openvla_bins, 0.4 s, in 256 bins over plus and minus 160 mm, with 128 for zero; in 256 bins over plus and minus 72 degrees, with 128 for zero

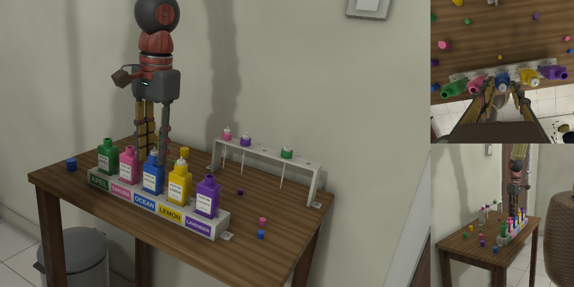R -130 18 738, -9 92 38, 78 30 -55, 36. Base. Camera 433, 9 -92 -38

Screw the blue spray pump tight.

128 128 128 134 64 102 29 128 128 128
